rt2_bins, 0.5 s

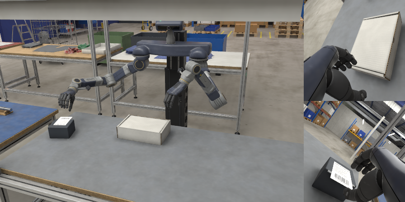R 586 -504 123, 63 18 -75, 72 21 66, 46, tips 15 16 124, 21 76 125, 4 78 125, -12 77 122, -28 78 109. L 493 159 187, 0 0 -100, -71 71 0, 60, tips 15 -9 124, 22 -85 125, 4 -84 125, -13 -85 122, -27 -87 110. Base. Camera 1872 579 793, -86 -34 -37, -36 93 -3

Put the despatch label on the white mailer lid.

0 144 130 99 144 71 127 173 128 133 128 128 123 128 128 122 128 128 121 128 128 122 128 128 128 128 128 128 128 96 128 128 128 128 128 128 128 128 128 128 128 128 128 128 128 128 128 128
